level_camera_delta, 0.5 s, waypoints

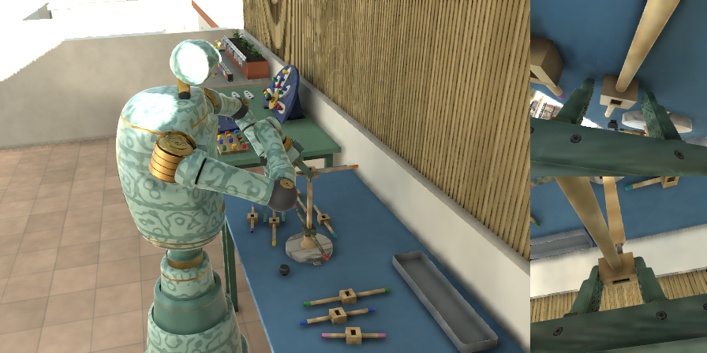R 122 740 1551, 62 77 14, -24 2 97, 39. L 7 1037 1742, -1 77 -64, 100 0 -2, 60. Base. Camera 1058, -1 44 90, 100 3 0

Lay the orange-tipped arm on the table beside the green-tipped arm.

R469526442500500500490 L519455592500493500500 B500500500
